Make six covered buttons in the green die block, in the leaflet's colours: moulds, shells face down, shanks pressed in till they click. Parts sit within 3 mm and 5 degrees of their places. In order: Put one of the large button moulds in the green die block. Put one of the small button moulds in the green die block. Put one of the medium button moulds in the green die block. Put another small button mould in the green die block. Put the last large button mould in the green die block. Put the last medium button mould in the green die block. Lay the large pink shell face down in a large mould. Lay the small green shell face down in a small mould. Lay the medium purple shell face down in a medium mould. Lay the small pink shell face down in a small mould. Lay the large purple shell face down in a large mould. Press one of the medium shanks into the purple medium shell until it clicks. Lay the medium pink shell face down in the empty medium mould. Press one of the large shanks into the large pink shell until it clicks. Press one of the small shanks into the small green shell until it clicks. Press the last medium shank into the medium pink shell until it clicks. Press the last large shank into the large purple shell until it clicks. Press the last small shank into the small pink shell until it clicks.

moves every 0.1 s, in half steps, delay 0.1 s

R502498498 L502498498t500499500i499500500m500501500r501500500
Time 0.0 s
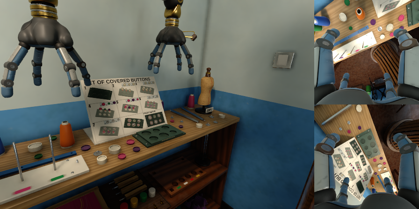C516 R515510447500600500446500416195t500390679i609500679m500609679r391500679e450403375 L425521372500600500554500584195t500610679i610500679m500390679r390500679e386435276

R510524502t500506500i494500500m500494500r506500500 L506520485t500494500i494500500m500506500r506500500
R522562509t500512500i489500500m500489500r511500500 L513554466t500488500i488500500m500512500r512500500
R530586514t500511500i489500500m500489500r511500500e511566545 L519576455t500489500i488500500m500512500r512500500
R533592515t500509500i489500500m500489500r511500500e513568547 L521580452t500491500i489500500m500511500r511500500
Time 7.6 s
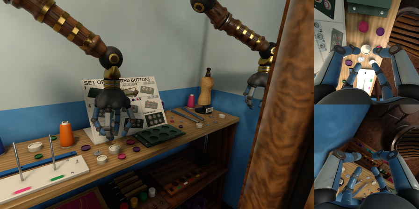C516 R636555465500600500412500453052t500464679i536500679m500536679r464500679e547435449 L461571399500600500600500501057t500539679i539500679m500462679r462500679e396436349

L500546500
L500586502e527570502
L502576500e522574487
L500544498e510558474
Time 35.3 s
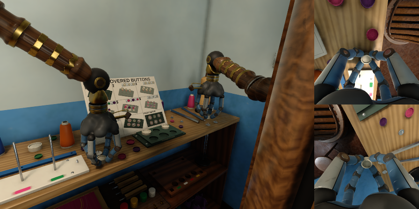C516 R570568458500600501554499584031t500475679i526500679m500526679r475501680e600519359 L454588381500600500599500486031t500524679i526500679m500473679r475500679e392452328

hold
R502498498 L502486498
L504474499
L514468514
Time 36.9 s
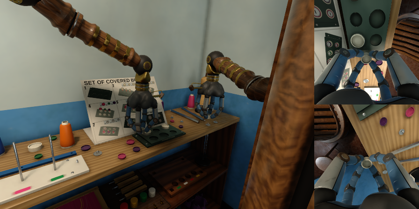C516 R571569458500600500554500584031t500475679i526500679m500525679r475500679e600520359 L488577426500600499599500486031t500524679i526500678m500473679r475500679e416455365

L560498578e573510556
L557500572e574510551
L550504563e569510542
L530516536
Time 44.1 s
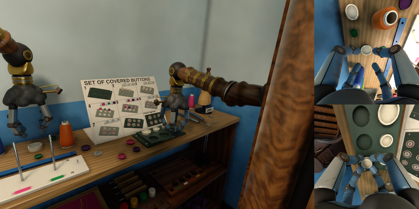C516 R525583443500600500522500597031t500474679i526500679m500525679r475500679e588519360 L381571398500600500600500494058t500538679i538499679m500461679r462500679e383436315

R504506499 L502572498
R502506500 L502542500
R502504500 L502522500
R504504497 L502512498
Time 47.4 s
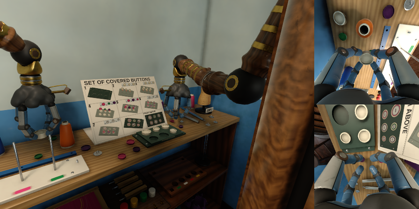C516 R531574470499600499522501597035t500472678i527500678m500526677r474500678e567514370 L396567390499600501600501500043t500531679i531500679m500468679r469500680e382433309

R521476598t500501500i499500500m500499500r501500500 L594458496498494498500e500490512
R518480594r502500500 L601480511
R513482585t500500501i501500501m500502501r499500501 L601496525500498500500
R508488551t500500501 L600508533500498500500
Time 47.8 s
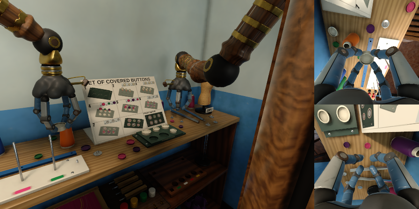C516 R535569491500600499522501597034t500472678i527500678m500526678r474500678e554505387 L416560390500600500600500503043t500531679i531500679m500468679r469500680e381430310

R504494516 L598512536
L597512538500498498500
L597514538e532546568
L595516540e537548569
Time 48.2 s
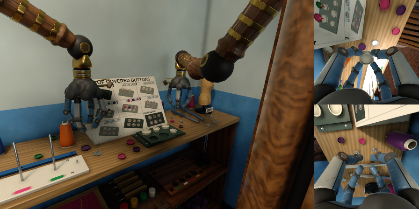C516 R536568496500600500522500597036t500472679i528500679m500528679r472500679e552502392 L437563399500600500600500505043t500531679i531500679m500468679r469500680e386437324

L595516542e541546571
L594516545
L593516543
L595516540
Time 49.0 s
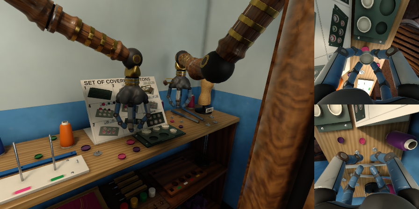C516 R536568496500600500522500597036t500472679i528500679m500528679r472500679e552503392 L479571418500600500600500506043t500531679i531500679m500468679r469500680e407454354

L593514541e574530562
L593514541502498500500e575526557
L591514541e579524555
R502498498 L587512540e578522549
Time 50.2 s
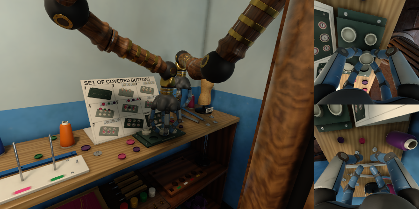C516 R536568496500600500522500597036t500472679i528500679m500528679r472500679e552503392 L513582434500600500600500507043t500531679i531500679m500468679r469500680e439467376

hold
hold
Lt500497499i495501498r506501497
R497498496 L497498496
R497498494 L497498494
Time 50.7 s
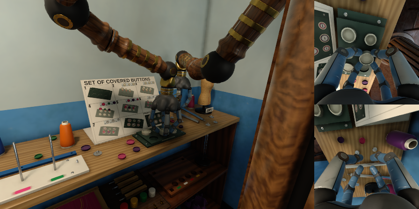C516 R536569496500600500522500597036t500472679i528500679m500528679r472500679e552503392 L513582434500600500600500507043t500531679i531500679m500468679r469500680e439467376

hold
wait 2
L500500498
L500504498
L500506498
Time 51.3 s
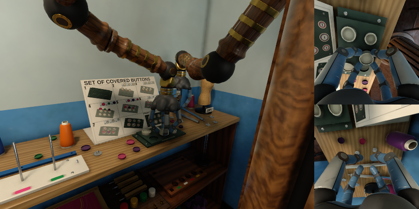C516 R536569496500600500522500597036t500472679i528500679m500528679r472500679e552503392 L513582434500600500600500507043t500531679i531500679m500468679r469500679e439467375

L500504498
L499506496
L499506496
L502504498
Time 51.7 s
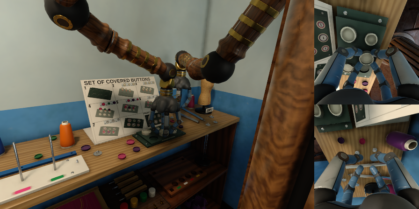C516 R536569496500600500522500597036t500472679i528500679m500528679r472500679e552503392 L512584434500600500600500507043t500531679i531500679m500468679r469500679e439467375

hold
hold
hold
R522498509 L499498496t500498499i497500499m500502499r503500499
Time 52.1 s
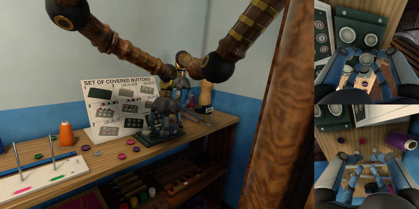C516 R536569496500600500522500597036t500472679i528500679m500528679r472500679e552503392 L513585434500600500600500507043t500531679i531500679m500468679r469500679e440468375

R544496522 L499496496t500499500i499500500m500501500r501500500
R550498525 L500496498t500501500i501500500m500499500r499500500
R546498521 L500494500t500502500i502500500m500498500r498500500
R528498512 L500484498t500503500i503500500m500497500r498500500
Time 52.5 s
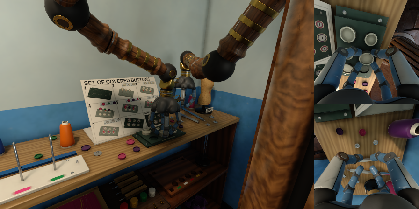C516 R544569500500600500522500597036t500472679i528500679m500528679r472500679e554502395 L513584434500600500600500507045t500532679i532500680m500467679r468500680e439468375

R509498503500500500500 L495472495t500503500i503500500m500497500r497500500
L465462481t500504500i504500500m500497500r496500500
L432458466500502500500i502500499r497500499
L415464456500504500500t500501499
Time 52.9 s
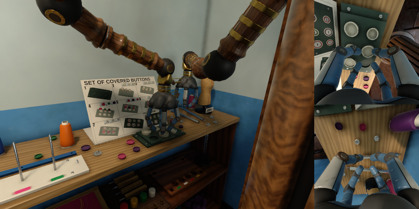C516 R547569502500600500522500597036t500472679i528500679m500528679r472500679e555502397 L507578432500600501600500507052t500536679i536500680m500464679r465500680e434464374

L409470457498504500500e424476451
L407474457498504500500e427476446
L407478457e431472446
L407480457498502500500e437470445
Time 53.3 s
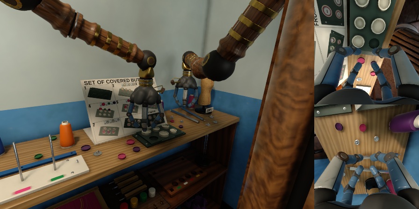C516 R547568502500600500522500597036t500472679i528500679m500528679r472500679e555502397 L487571422500600501600500503053t500536678i536500679m500464679r463500679e416458363

L407480459498502500500e441468444
L407478459e443466444
L407478459498502500500e449468443
L407478461
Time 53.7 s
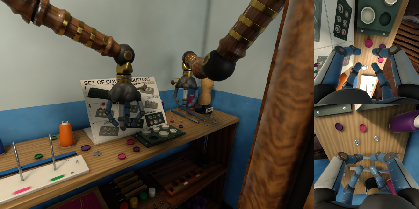C516 R547569502500600500522500597036t500472679i528500679m500528679r472500679e555502397 L466567414500600501600500502053t500536678i536500679m500464679r463500679e402451349

L409478461
R502498498 L409478461
L409476463
L408476465
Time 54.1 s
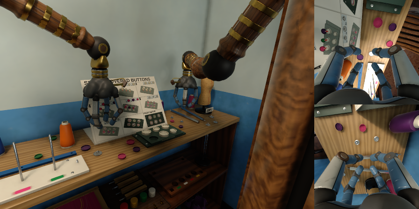C516 R546568502500600500522500597036t500472679i528500679m500528679r472500679e555502397 L445562405500600501600500501053t500536678i536500679m500464679r463500679e391442334

L406476470498502502500e474466447
L405476484
L405476502500502500500
L413478529500506500500
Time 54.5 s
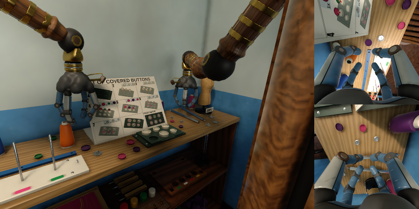C516 R546568501500600500522500597036t500472679i528500679m500528679r472500679e555502397 L423557401500600500600500500053t500536678i536500679m500463679r463500679e384433322

L423482554500508500500
L440484570498508500500
L454486570500506502500
L476492542500504502500
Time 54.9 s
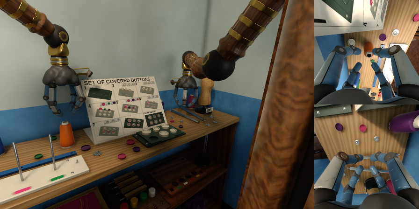C516 R546568502500600500522500597036t500472679i528500679m500528679r472500679e555502397 L407554413501600500600499494053t500536678i536500679m500463679r463500679e384429325

L496496511
hold
hold
hold
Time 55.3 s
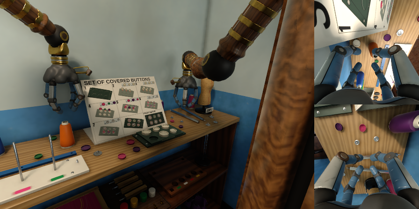C516 R546568502500600500522500597036t500472679i528500679m500528679r472500679e555502397 L405553417500600500600500493053t500536678i536500679m500463679r463500679e385429329

hold
R504502501 L504500501
L506500501
R504500501 L506498501
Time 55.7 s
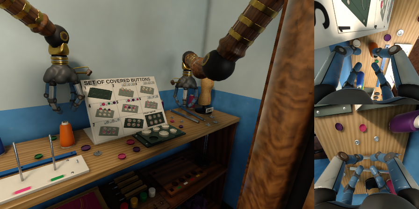C516 R547569502500600500522500597036t500472679i528500679m500528679r472500679e555502397 L405553417500600500600500493053t500536678i536500679m500463679r463500679e385429329

hold
hold
L476502473500508502500m500501500r501500500
L450508449500516502500t500498500i497500499m500504499r503500499e487504453
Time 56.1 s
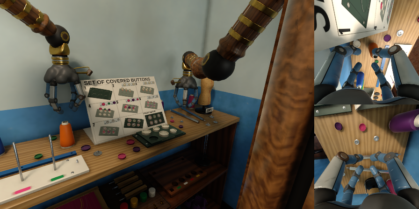C516 R547569502500600500522500597036t500472679i528500679m500528679r472500679e555502397 L405553417500600500600500492053t500536678i536500679m500463679r463500679e385429329

L439516442502518500500t500495498i492500497m500509497r508500497
L440528450500518498500t500499500i498500499m500502499r502500499
L452548461500518500500t500501501i502500501m500497501r498500501
L469566468500516500500
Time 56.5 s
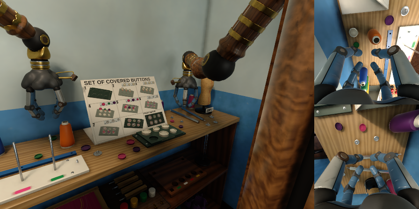C516 R547568502500600500522500597036t500472679i528500679m500528679r472500679e555502397 L391559405500600500598500478045t500533678i532500677m500469677r468500677e382430319

L491572483500512502500
L505566493500510502500
L510538499
L506510497
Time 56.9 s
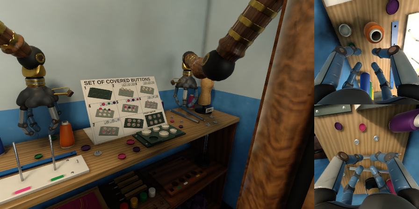C516 R547569502500600500522500597036t500472679i528500679m500528679r472500679e555502398 L389574402501600500595499469051t500535679i535500679m500464679r465500679e385439319

hold
hold
hold
hold
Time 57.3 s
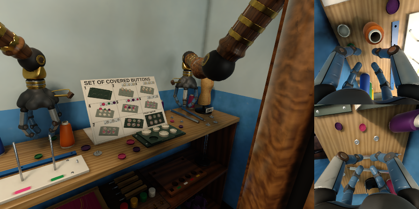C516 R547569502500600500522500597036t500472679i528500679m500528679r472500679e555502397 L389575402500600500595500470051t500535679i535500679m500464679r465500679e385440319

hold
L502496500
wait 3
Li510500500
Li519500505
Li519500504
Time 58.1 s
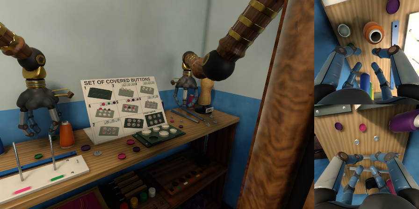C516 R547569502500600500522500597036t500472679i528500679m500528679r472500679e555502397 L389574402500600500595500470051t500535679i537500679m500464679r465500679e385439319

Li519500503
Li519500502
Li519500501
Li520500500
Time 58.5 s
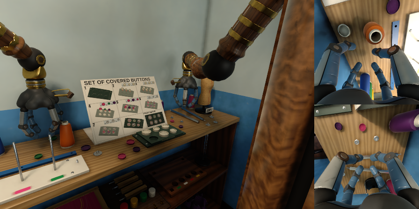C516 R547569502500600500522500597036t500472679i528500679m500528679r472500679e555502397 L389574402500600500595500470051t500536679i560500683m500464679r465500679e385439319

Li520500499
Li520500498
Li520500497
Li517500497
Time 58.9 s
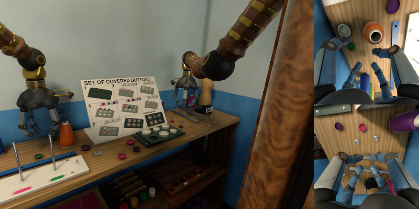C516 R547569502500600500522500597036t500472679i528500679m500528679r472500679e555502397 L389574402500600500595500470051t500536679i585500683m500464679r465500679e385439319

Li513500498
L504500499i509500498
L504518499i508500499
L502538500i507500499
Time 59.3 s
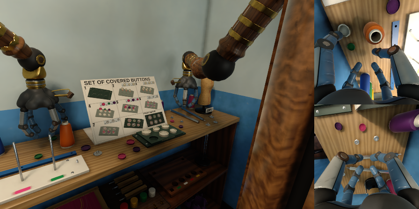C516 R547569502500600500522500597036t500472679i528500679m500528679r472500679e555502397 L389575402500600500595500470051t500536679i602500680m500464679r465500679e385440319

L504540499
L504532499i502500499
L502520500
L504512497
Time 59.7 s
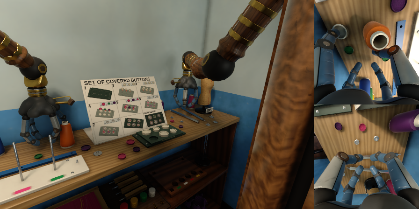C516 R547569502500600500522500597036t500472679i528500679m500528679r472500679e555502397 L389583402500600500595500470052t500536679i609500679m500464679r464500679e387445321

hold
hold
hold
hold
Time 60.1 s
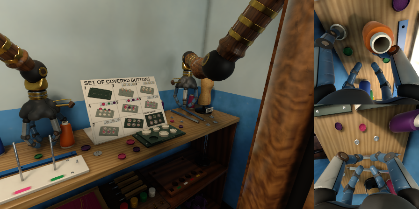C516 R547569502500600500522500597036t500472679i528500679m500528679r472500679e555502397 L389585402500600500595500470052t500536679i609500679m500464679r464500679e388447321

Li497500500
Li480500505
hold
Li480500504
Li480500503
Li480500502
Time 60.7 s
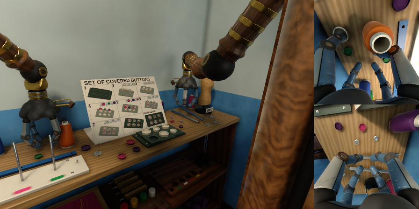C516 R547569502500600500522500597036t500472679i528500679m500528679r472500679e555502397 L389585402500600500595500470052t500536679i591500683m500464679r464500679e388447321

Li480500501
Li480500500
Li480500499
Li480500498
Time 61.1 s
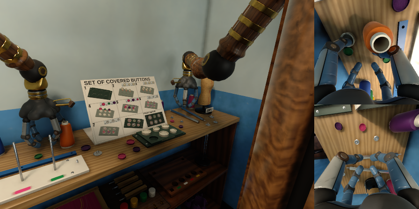C516 R547569502500600500522500597036t500472679i528500679m500528679r472500679e555502397 L389584402500600501595500470052t500536679i571500685m500464679r464500679e388446321

Li484500498
Li490500498
Li493500498
Li494500498
